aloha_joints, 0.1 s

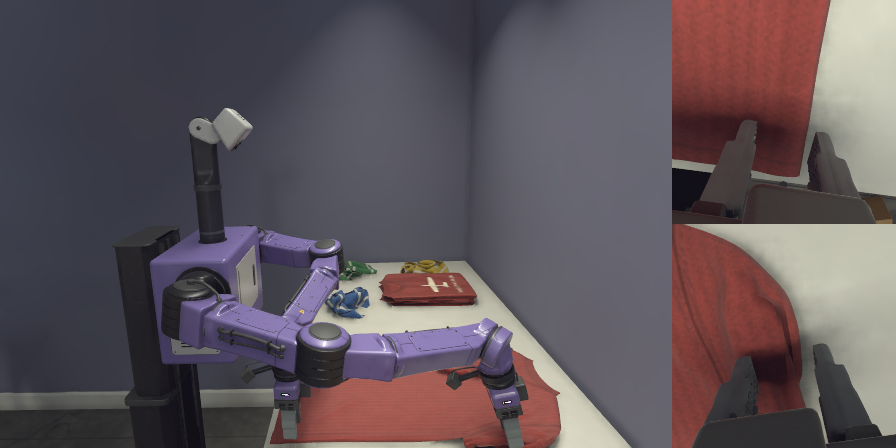R joints 80 27 94 50 -78 -84 52, 710 -248 839, 25 1 -97, -7 -100 -3, 44. L joints 90 -23 78 84 -60 -95 133, 254 -210 834, -1 3 -100, -5 -100 -3, 41. Torso joints 705. Base. Camera 394 -1051 1456, -4 98 -21, 100 3 -3
[1.570, -0.406, 1.354, 1.472, -1.041, -1.650, 2.320, 0.43, 1.404, 0.471, 1.644, 0.867, -1.355, -1.459, 0.915, 0.46, 0.705, 0.000, 0.000, 0.000]

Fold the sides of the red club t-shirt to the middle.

[1.484, -0.408, 1.365, 1.449, -1.104, -1.693, 2.334, 0.43, 1.379, 0.434, 1.660, 0.801, -1.382, -1.430, 0.876, 0.46, 0.705, 0.000, 0.000, 0.000]
